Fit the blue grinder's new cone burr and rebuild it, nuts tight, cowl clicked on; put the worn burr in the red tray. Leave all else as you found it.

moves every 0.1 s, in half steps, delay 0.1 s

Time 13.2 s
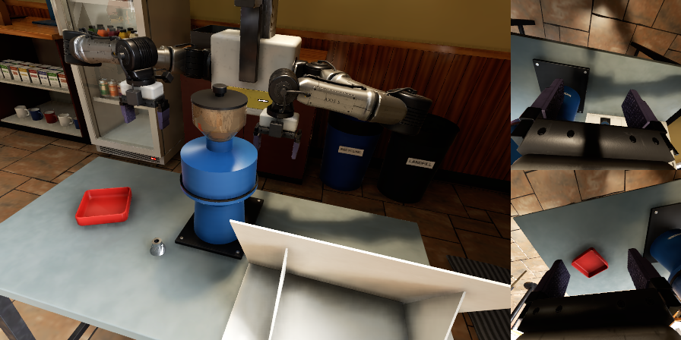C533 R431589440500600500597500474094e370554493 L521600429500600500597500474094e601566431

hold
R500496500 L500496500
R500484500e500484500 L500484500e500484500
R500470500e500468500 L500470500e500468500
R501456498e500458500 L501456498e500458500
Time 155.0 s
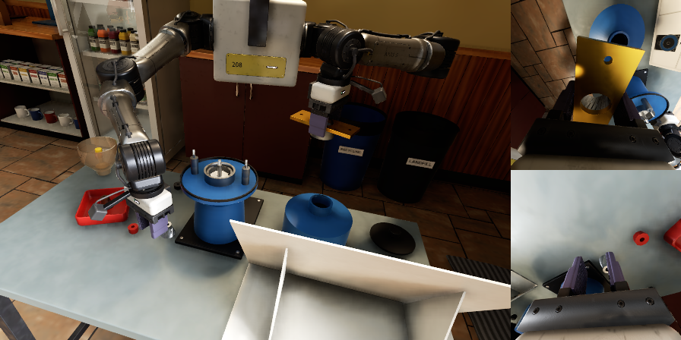C533 R451624373500600501421500561033e417563446 L545573411500600500439500421058e616535450

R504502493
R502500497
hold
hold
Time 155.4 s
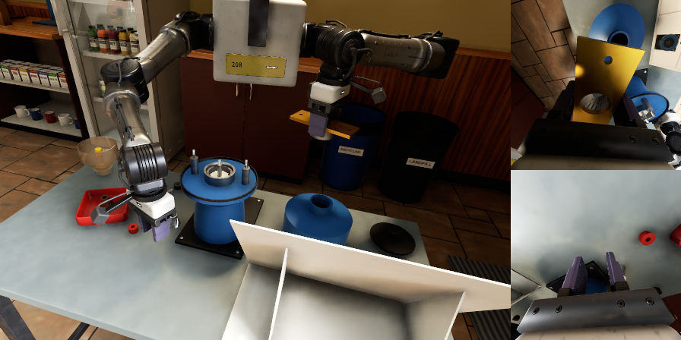C533 R452624372500600500421500561033e419563445 L545573411500600500439500421058e616535450

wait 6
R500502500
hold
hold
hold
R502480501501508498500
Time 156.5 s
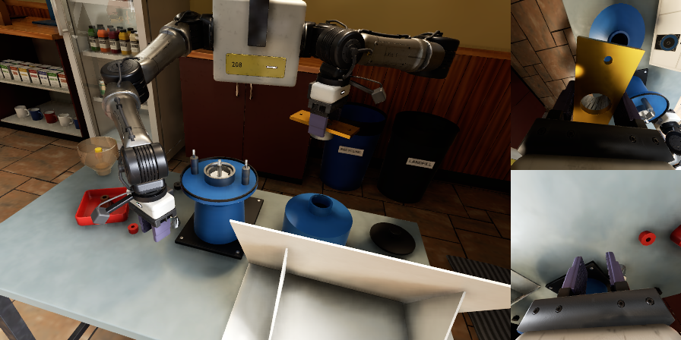C533 R451625372500600500421500561033e419563445 L545573411500600500439500421058e616535450

R500462507505520496500
R498450520508540491500
R497452537510556487500e446484517
R495472555512570484500e428498532
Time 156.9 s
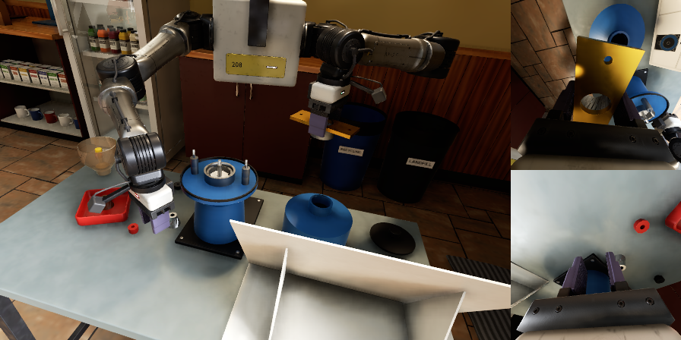C533 R452617376505600504436501577033e411560447 L545573410500600500439500421058e616535450

R495498567512578479500e418516545
R495518567508572479500e419526550
R496524558506556482500
R496522542503534488500
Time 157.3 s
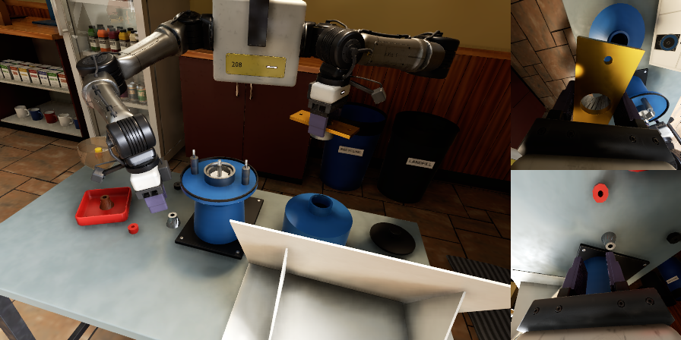C533 R450616389521598503483501599033e395564457 L545573411500600500439500421058e616535450

R499516525501518494500
R499510513
R500506507501504498500
hold
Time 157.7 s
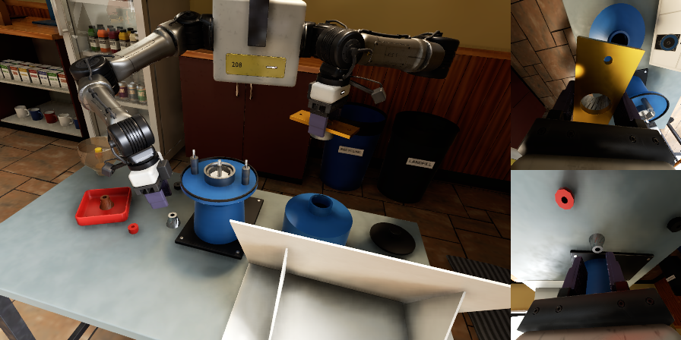C533 R450619394525597501496500600033e391566460 L545573411500600500439500421058e616535450

hold
hold
hold
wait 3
R507516500
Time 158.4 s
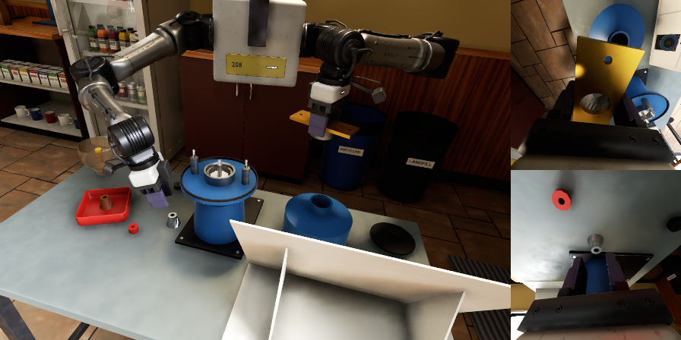C533 R450620395526597501496500600033e391566461 L545573411500600500439500421058e616535450

R514532499
R521542501
R522542502
R514540499
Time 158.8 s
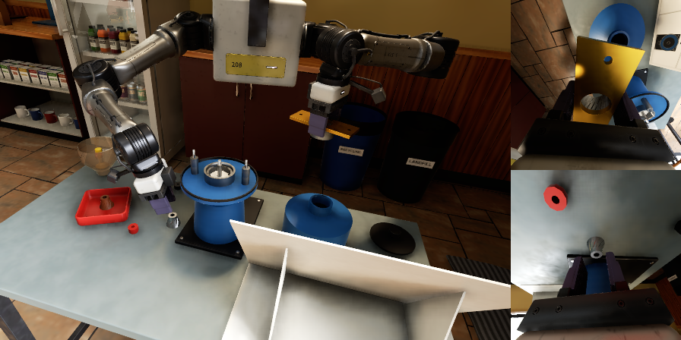C533 R453627395526597501496500600033e395571460 L545573411500600500439500421058e616535450

R508530498
R503518499
R500510500
R500504500
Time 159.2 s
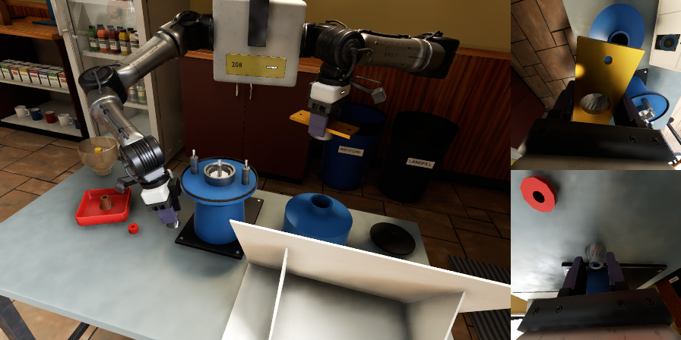C533 R455632395526597501496500600033e396573460 L545573411500600500439500421058e616535450

hold
R501500498500500500480
hold
hold
hold
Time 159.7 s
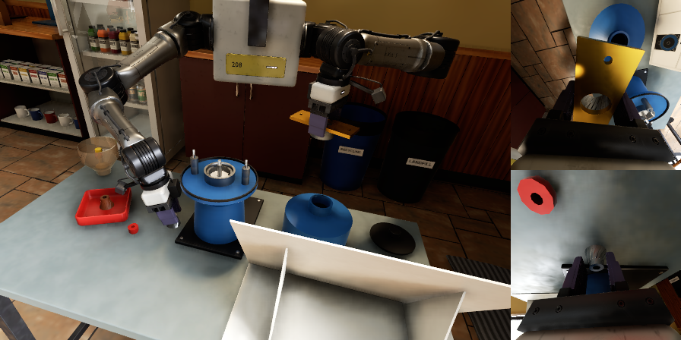C533 R455633395526597501496500600027e397573460 L545573411500600500439500421058e616535450

hold
hold
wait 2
R498476499500500500490
R494448499
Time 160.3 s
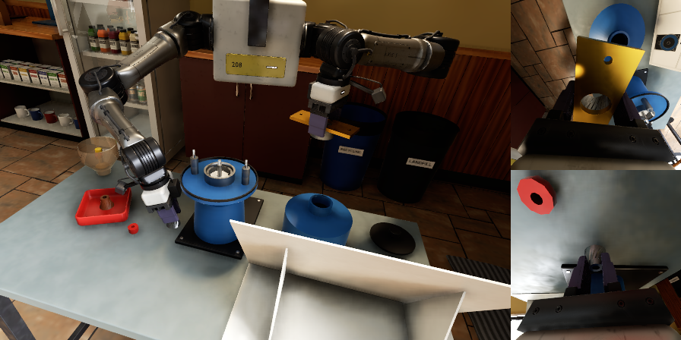C533 R455633395526597501496499600020e396572460 L545573411500600500439500421058e616535450

R485414498e474452501
R480392498
R483378497
R492376498
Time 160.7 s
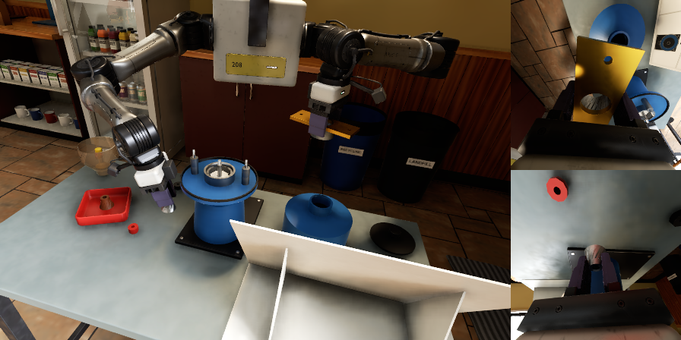C533 R452613395526597501497500600020e391562460 L545573411500600500439500421058e616535450

R498376499
R504376500
R514378499e505438487
R530384497
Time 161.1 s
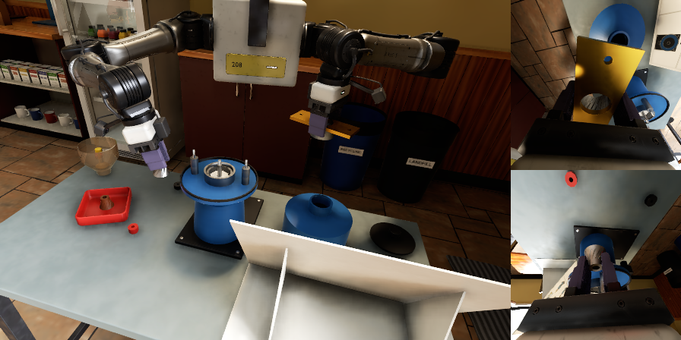C533 R452586395526597501497500600020e390550458 L545573411500600500439500421058e616535450

R559406495
R590432493
R611466493
R615492494
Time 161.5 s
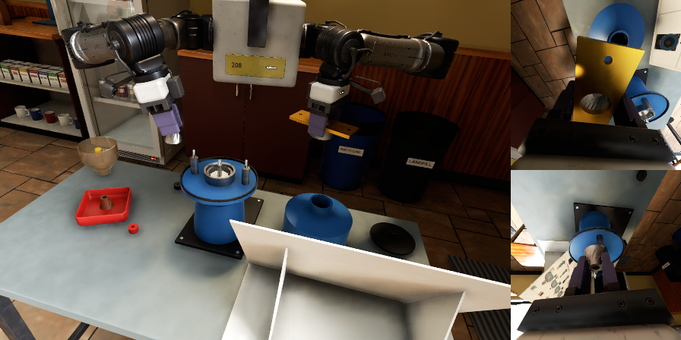C533 R467568394526597501496499600020e402542450 L545573411500600500439500421058e616535450

R594524495
R565546496e543516481
R534550497498500499500
R513540498
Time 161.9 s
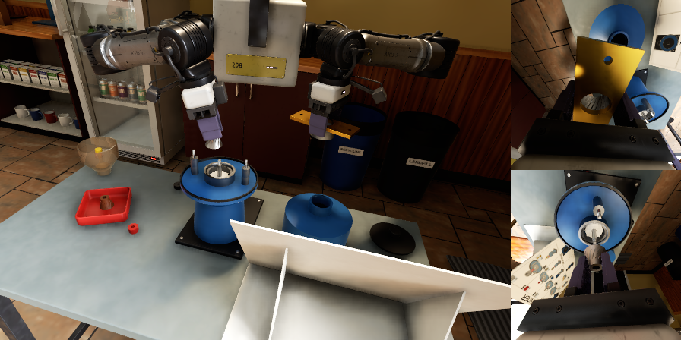C533 R485574393526597502496499600020e412545445 L545573411500600500439500421058e616534450

R503528499
R500514500
hold
hold
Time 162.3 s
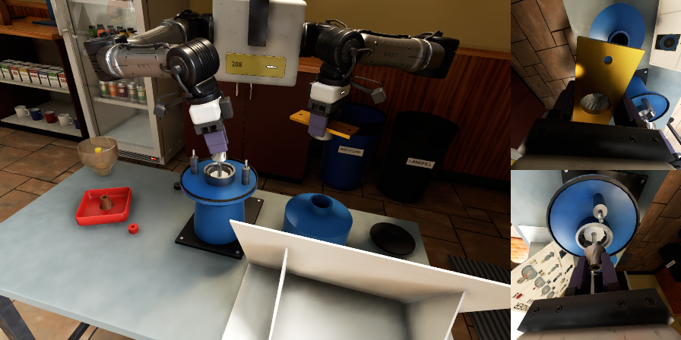C533 R485579393526597501496500600020e412548445 L545573411500600500439500421058e616535450

hold
R501502498
R501506498
R500510500
R500510500
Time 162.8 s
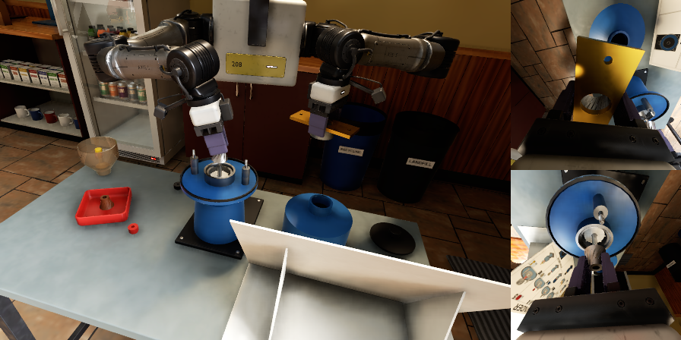C533 R486580393526597501496500600020e412548445 L545573411500600500439500421058e616535450

R498510499
R499510497
R501510498
R502510501
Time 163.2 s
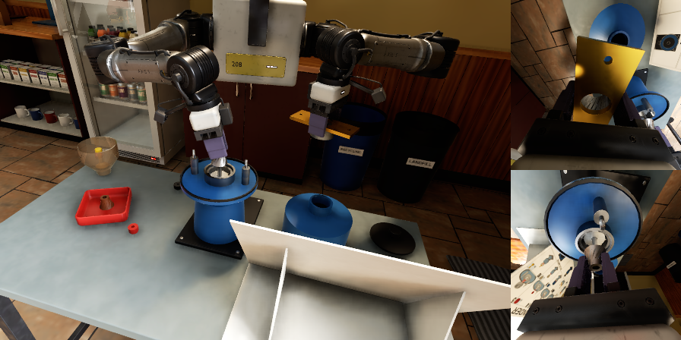C533 R485583393526597501496500600020e412550445 L545573411500600500439500421058e616535450

R500512500
R498512499
R498510499
R500510500
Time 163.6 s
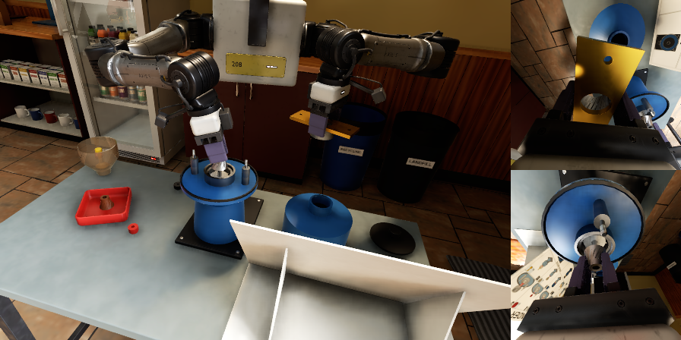C533 R485586393526597501496500600020e412551446 L545573411500600500439500421058e616535450

R501510498
R501510498
R500510500
R500510500
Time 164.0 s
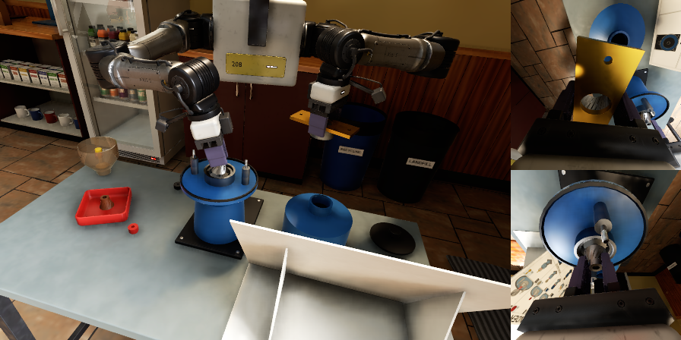C533 R485588393526597501496500600020e412552446 L545573411500600500439500421058e616535450

R500510500
R501510498
R501510498
R500508500
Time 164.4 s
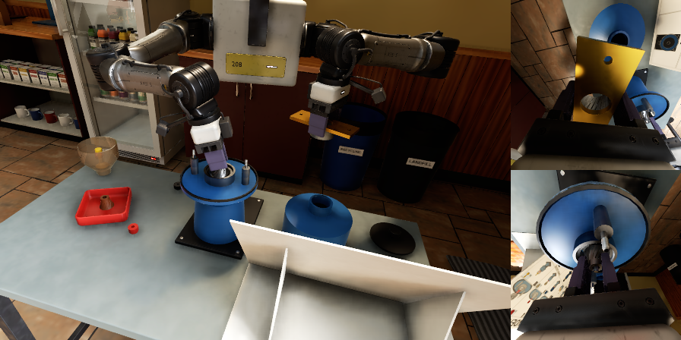C533 R485590393526597501496500600020e412554446 L545573411500600500439500421058e616535450

R500506500
hold
hold
R500498500
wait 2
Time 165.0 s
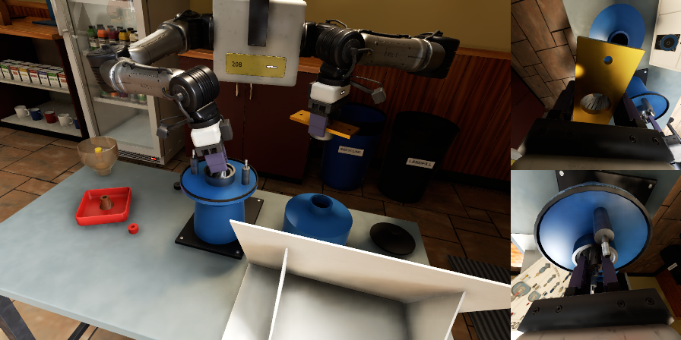C533 R485591393526597501496500600020e412554446 L545573411500600500439500421058e616535450

hold
R501500498500500500511
hold
R500500500
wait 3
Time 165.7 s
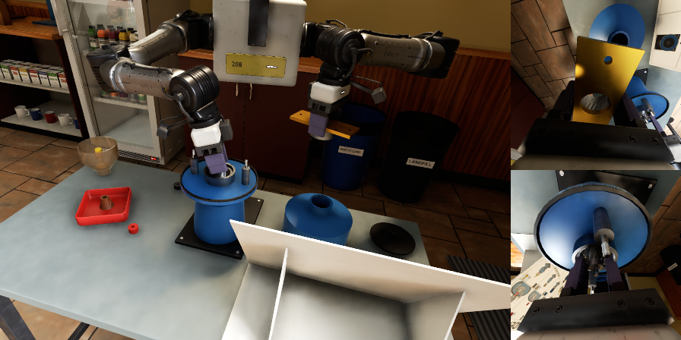C533 R485591393526597501496500600031e412554446 L545573411500600500439500421058e616535450

R501492498
R499474497
R495452497
R483436497501502503500
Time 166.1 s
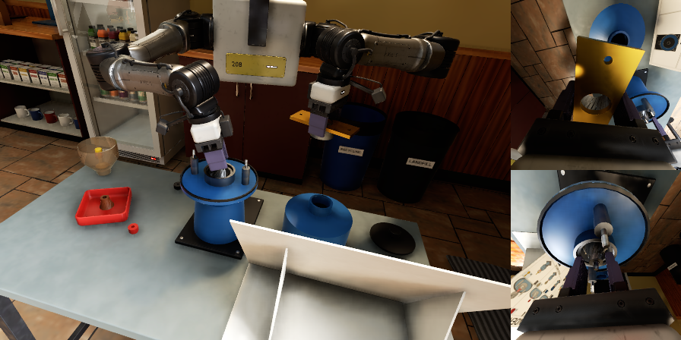C533 R485586393526597501496500600031e412552446 L545573411500600500439500421058e616535450

R461436495500506504500
R427456490500508504500
R400488488500510507500
R390518486501512510500e444496528
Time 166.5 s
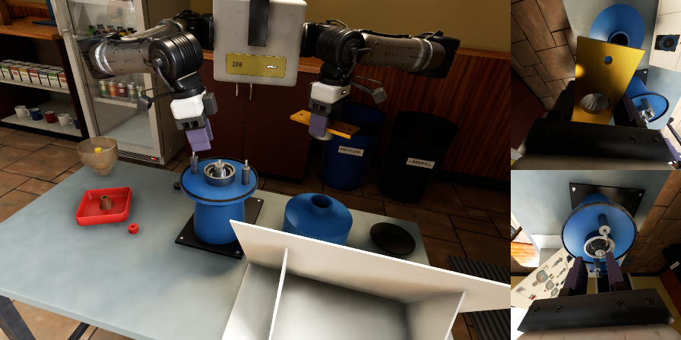C533 R471577391522598499502500600031e405547449 L545573411500600500439500421058e616535450

R393542485500516512500e449506528
R399560487502518513500e457518526
R407574489502520513500e462522524
R418582489501520514500
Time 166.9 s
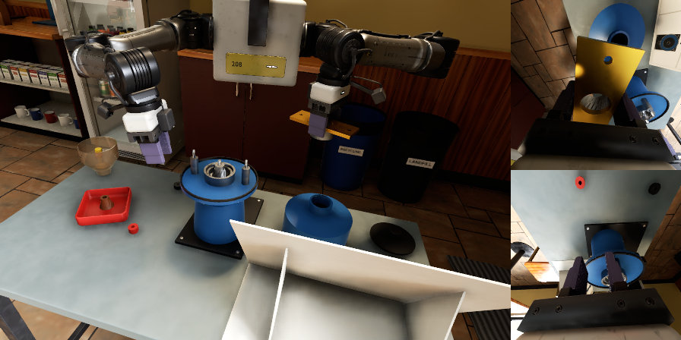C533 R449589388513599498515500599031e394550455 L545573411500600500439500421058e616535450

R429590491503520515500
R440600492502518513500
R453604493501514510500
R467602497502510508500
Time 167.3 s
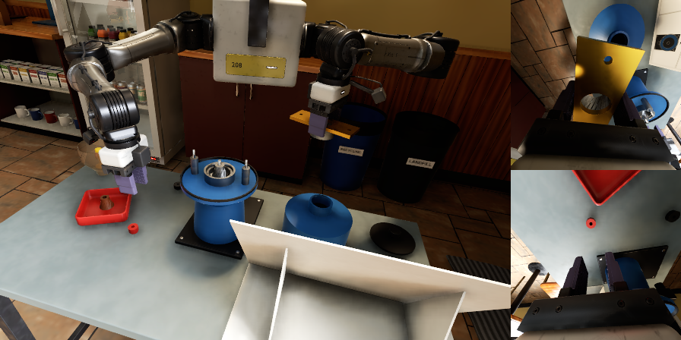C533 R435610387504600499528500596031e392558457 L545573411500600500439500421058e616535450

R480590498501508505500
R489570498500506504500
R495548497501504503500e510512499
R498530499e508506498
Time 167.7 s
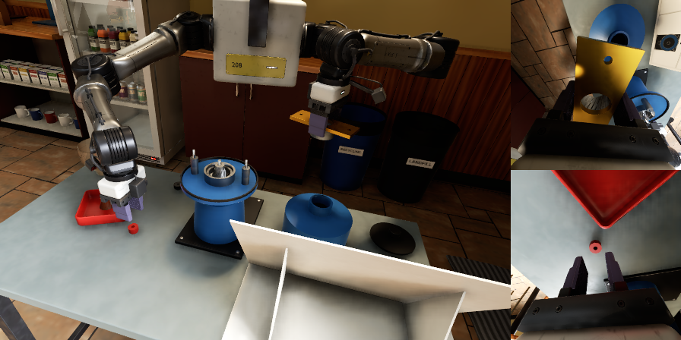C533 R432626386500600500532500595031e395564457 L545573411500600500439500421058e616535450

R501514498
hold
R500500500
hold
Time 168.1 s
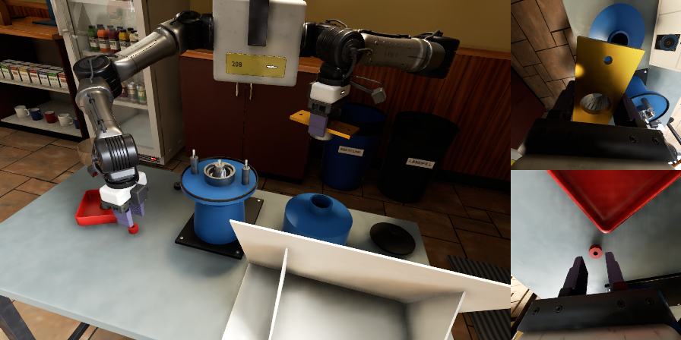C533 R432628386500600500532500595031e395565457 L545573411500600500439500421058e616535450

hold
hold
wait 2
R501520498
R499538497
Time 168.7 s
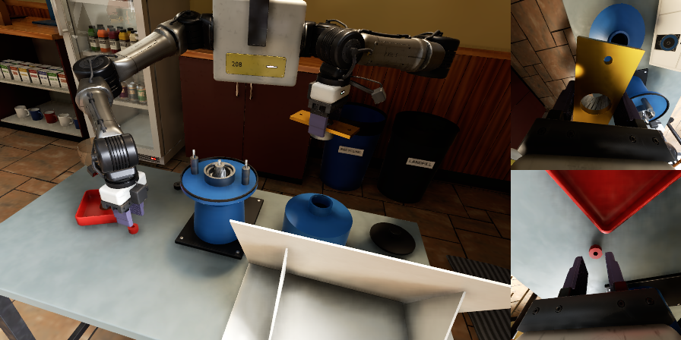C533 R432628386500600500532500595031e396566457 L545573411500600500439500421058e616535450

R500544500
R500534500
R500524500
R501512498
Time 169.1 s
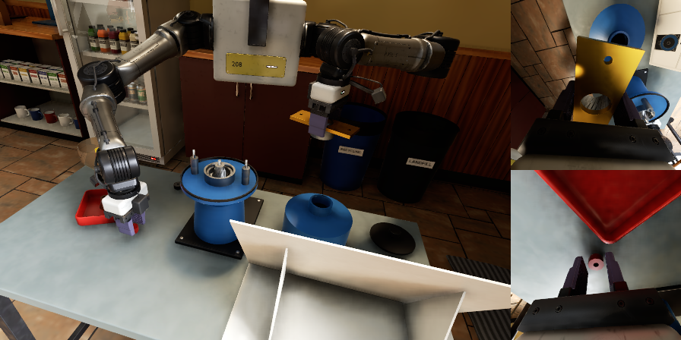C533 R432637386500600500532500595031e398570457 L545573411500600500439500421058e616535450

R501506498
hold
hold
R500498500499500502483
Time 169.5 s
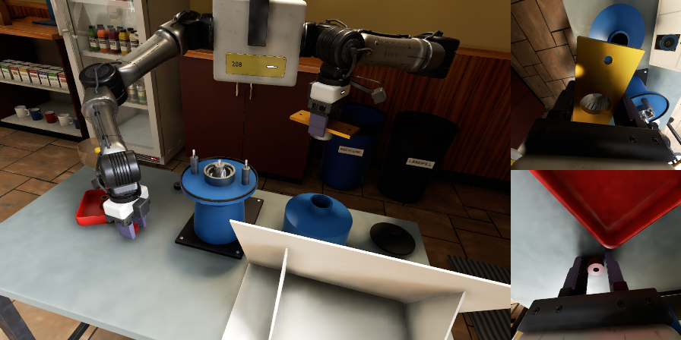C533 R432638386500600500532500595031e398570457 L545573411500600500439500421058e616535450

hold
hold
hold
hold
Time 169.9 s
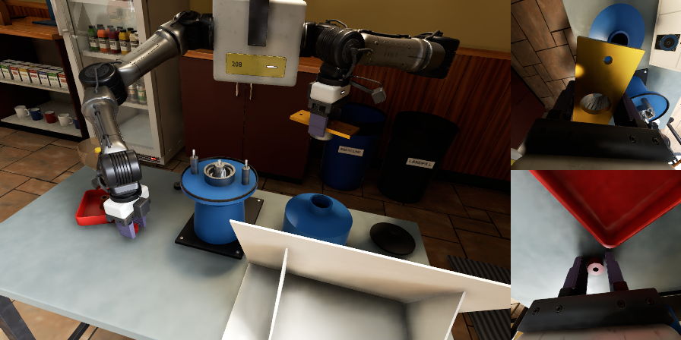C533 R432638386499600500532500595026e398570457 L545573411500600500439500421058e616535450

hold
hold
hold
R500476500500496500500
R501448498500486500500
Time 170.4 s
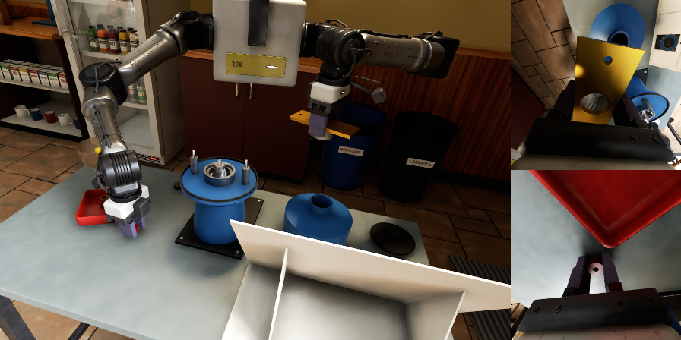C533 R432637386499600500532500595022e397569457 L545573411500600500439500421058e616535450

R504414498500468500500
R510394499501450498500e482446494
R520382502501432498500e485438494
R530382504500416500500e494440490
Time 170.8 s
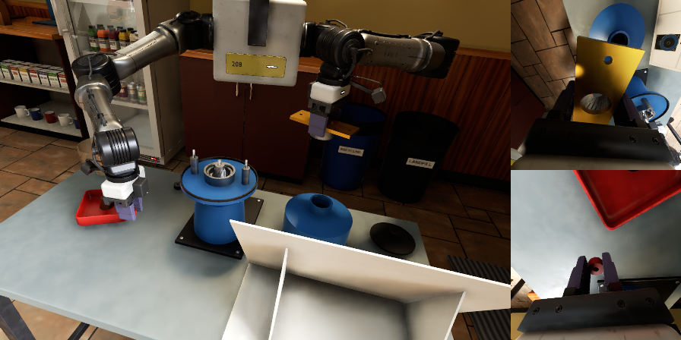C533 R434618386500600500504500600022e394558457 L545573411500600500439500421058e616535450

R539390505500402500500e503446488
R546402504502396501500e515452483
R553414505502392501500e519456483
R559422507500392500500
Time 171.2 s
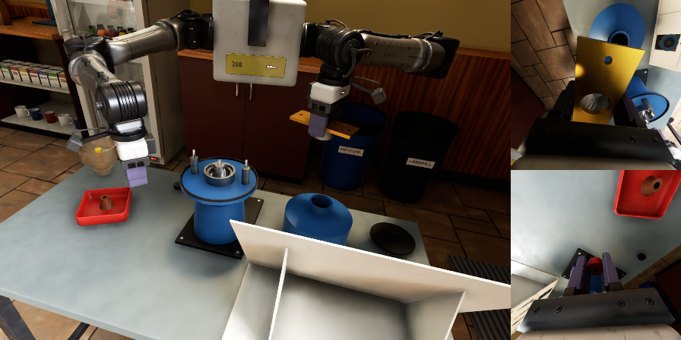C533 R442595388500600500436500577022e396547454 L545573411500600500439500421058e616535450

R569432508500392500500
R583436509500392500500
R596448510500396500500
R608460513500404500500e564474470
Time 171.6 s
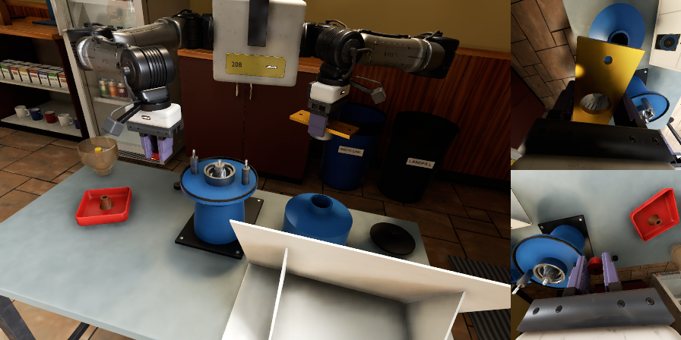C533 R458580389500600500400500506022e405541448 L545573411500600500439500421058e616535450

R613484513501418498500e572486468
R608506513501436498500e572502473
R578530509500456500500e552514482
R545544506500472500500
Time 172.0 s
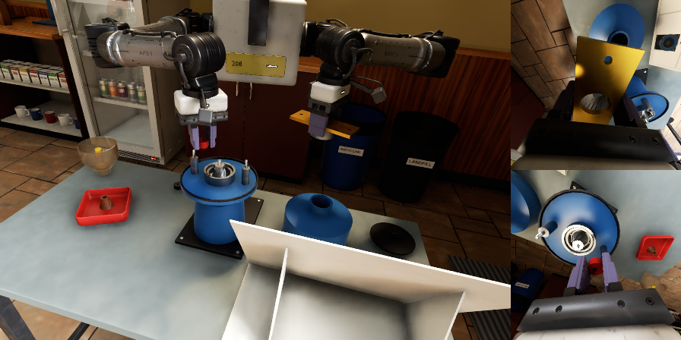C533 R482578392500600500412500452022e419541443 L545573410500600500439500421058e616535450

R520540502500486500500
R504532500
R498522499
R498514499
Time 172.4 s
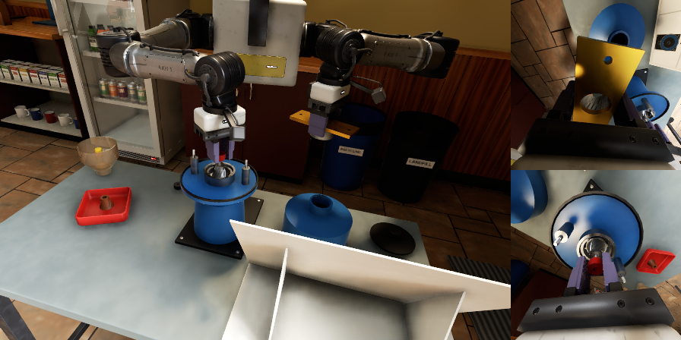C533 R485586393500600500417500444022e421545442 L545573411500600500439500421058e616535450

R500506500
hold
R500502500
hold
R500502500500506500500
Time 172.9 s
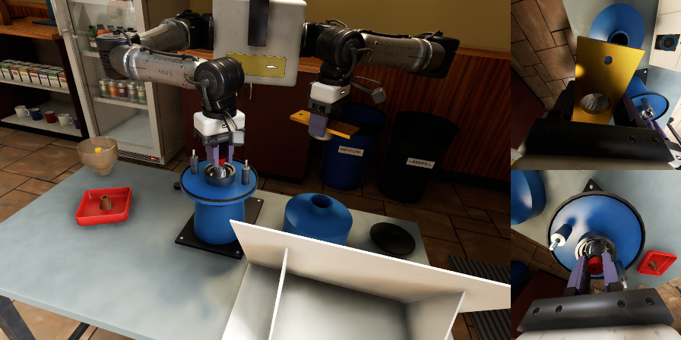C533 R485587393500600500417500444022e421545442 L545573411500600500439500421058e616535450

R500502500500528500500
R500502500500556500500
R500502500500584500500e500502500
R500502500500602500500
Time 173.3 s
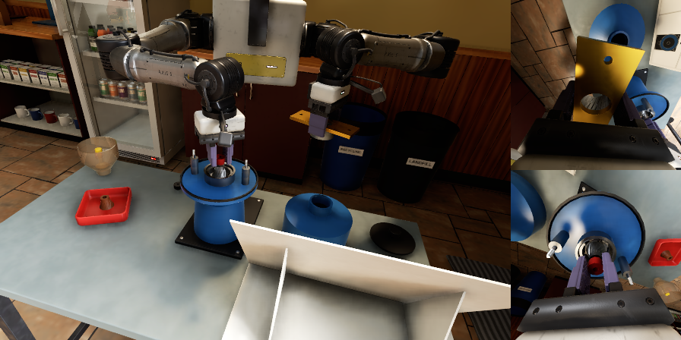C533 R485587393500600500402500479022e421545442 L545573411500600500439500421058e616535450

R500502500500610500500
R500502500500612500500e500502500
R500502500500610500500
R500502500500610500500
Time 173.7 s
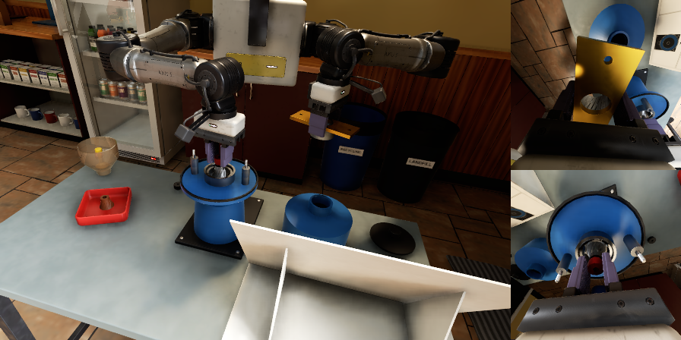C533 R485587393500600500418500557022e421546442 L545573411500600500439500421058e616535450

R500502500500612500500
R500502500500612500500e500502500
R500502500500612500500
R500502500500610500500
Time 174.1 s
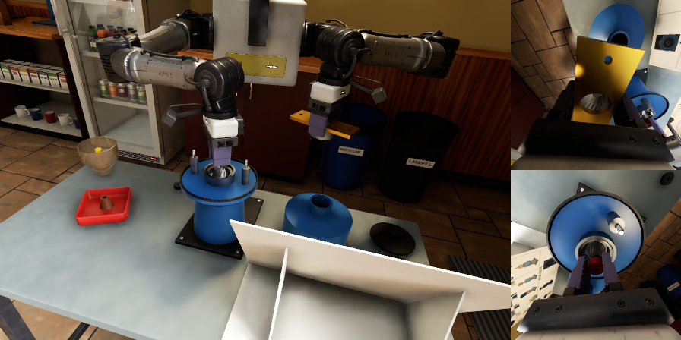C533 R486587393500600500487500599022e421547442 L545573410500600500439500421058e616534450

R500502500500610500500e500504500
R500502500500610500500
R500502500500612500500
R500502500500612500500
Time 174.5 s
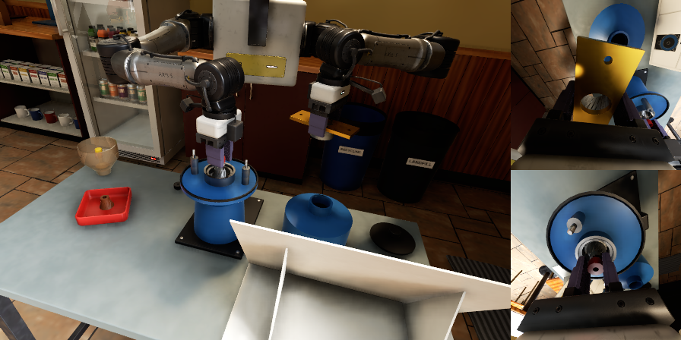C533 R486588393500600500564500577022e421548442 L545573411500600500439500421058e616535450

R500502500500612500500e500502500
R500502500500612500500
R499502502500610500500
R500502500500610500500
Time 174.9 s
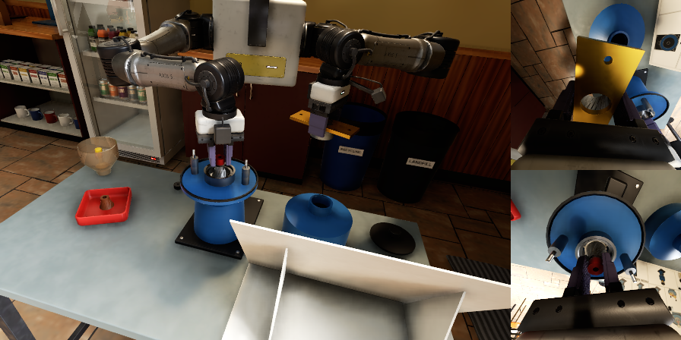C533 R485588393500600500600500504022e421549442 L545573410500600500439500421058e616535450

R500502500500612500500e503506499
R500502500500612500500
R500502500500612500500
R500502500500612500500e499506502
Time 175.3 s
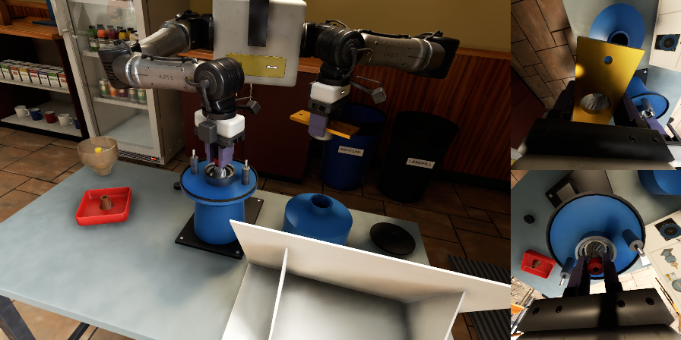C533 R485588393500600500571500429022e421551442 L545573411500600500439500421058e616535450

R500502500500610500500
R500502500500608500510
R500502500500592500509
R500502500500572500500
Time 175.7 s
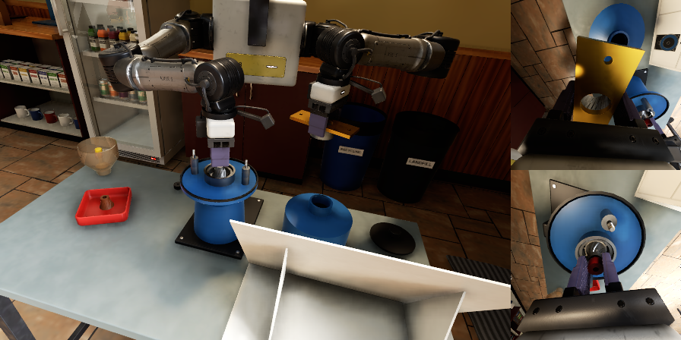C533 R485588393500600500502500400022e422553443 L545573411500600500439500421058e616535450

R500502500500542500500
R500502500500510500500
R500500500500474500500e498492499
R501498498500444500500
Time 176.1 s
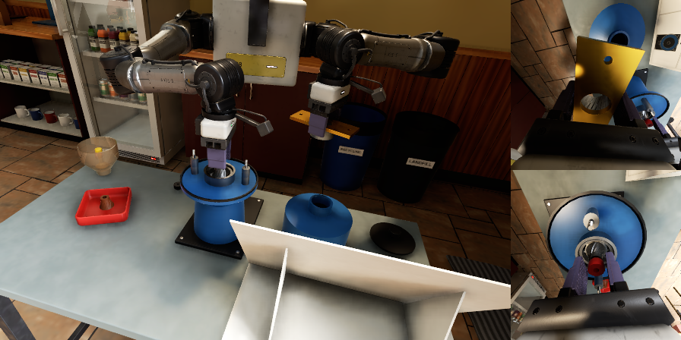C533 R485588393500600500491500400031e422553443 L545573411500600500439500421058e616535450

R501498498500416500500
R500498500500398500500
R500500500500390500500e495490501
R500500500500388500500
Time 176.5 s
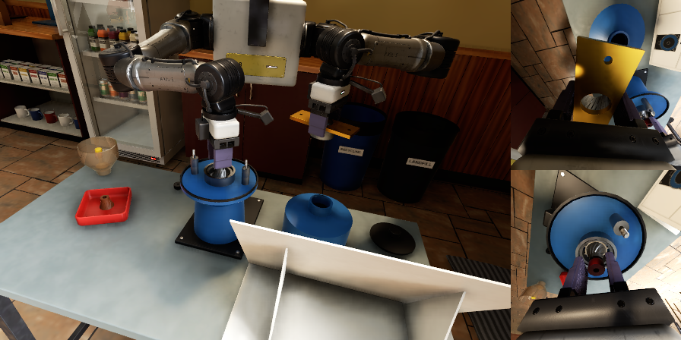C533 R485588393500600500558500419031e421551442 L545573411500600500439500421058e616535450

R501498498500388500500
R501498498500388500500
R500500500500388500500e498490499
R500500500500388500500
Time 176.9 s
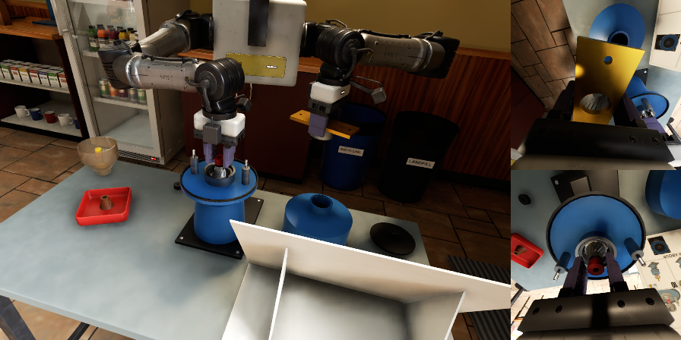C533 R486588393500600500599500489031e421550442 L545573411500600500439500421058e616535450

R498500499500388500500
R500500500500390500500
R500500500500388500500e498488499
R501498498500388500500
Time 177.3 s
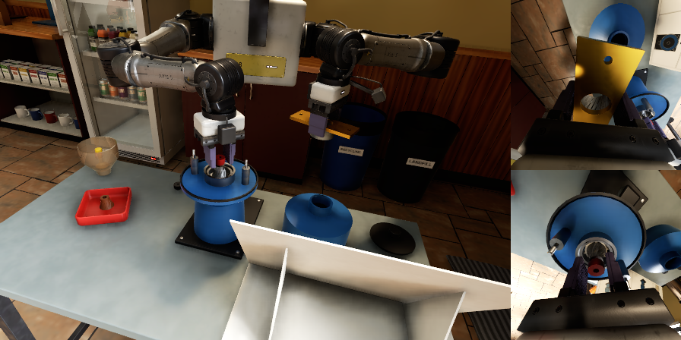C533 R485588393500600500575500566031e421548442 L545573411500600500439500421058e616535450

R499498497500390500500
R500500500500390500500
R500500500500388500500
R500500500500388500500e501490498
